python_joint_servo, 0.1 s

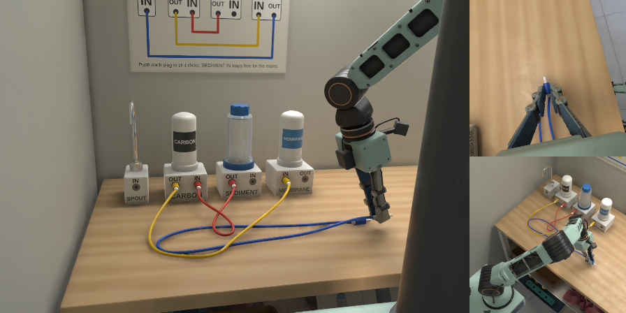R joints 48 47 50 108 -72 59 126, 507 -189 47, 4 -37 -93, -100 -10 -1, 14. Torso joints 331. Camera -205 260 382, 94 -18 -27, -18 -98 2
arm.servo_j([0.844, 0.813, 0.879, 1.886, -1.251, 1.038, 2.195])
arm.gripper.move(0.014)
torso.move(0.331)

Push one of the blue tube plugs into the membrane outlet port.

arm.servo_j([0.899, 0.772, 0.963, 1.920, -1.281, 0.998, 1.958])
arm.gripper.move(0.000)
torso.move(0.333)
